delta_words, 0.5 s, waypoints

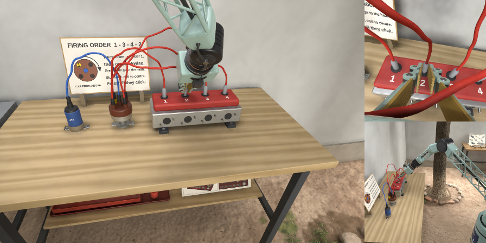R 31 400 806, -11 71 69, 98 -2 19, 16. Base. Camera 569, 2 58 82, 100 -3 0

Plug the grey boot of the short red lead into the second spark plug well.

R down 17 tipaway 0 close 16 B500500500
